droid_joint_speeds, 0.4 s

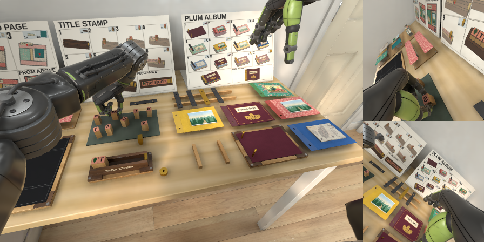R joints 99 59 -43 105 -99 115 -143, 420 -327 278, 0 0 -100, 100 0 0, 96, tips 15 -12 123, 21 106 124, 4 106 125, -13 107 122, -28 104 102. L joints 98 -8 -104 36 76 -109 122, 605 75 35, 0 0 -100, -10 -99 0, 9, tips 15 -29 124, 16 -61 126, 6 -44 74, -10 -41 66, -21 -40 59. Torso joints 262. Base. Camera 102 -26 417, 70 -21 -68, -28 -96 0

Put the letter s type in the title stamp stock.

[0.00, 0.00, 0.00, 0.00, 0.00, 0.00, 0.00, 0.00, 0.000, 0.000, 0.000, 0.000, 0.000, 0.000, 0.000, 0.000, 0.000, 0.000, 0.000, 0.000, 0.000, 0.000, 0.000, 0.00, 0.00, 0.00, 0.00, 0.00, 0.00, 0.00, 1.00, 0.005, -0.039, -0.014, 0.006, 0.035, -0.017, 0.000, 0.000, -0.007, 0.000, 0.000, -0.008, -0.001, 0.000, -0.005, 0.000, 0.000, 0.000, 0.000]
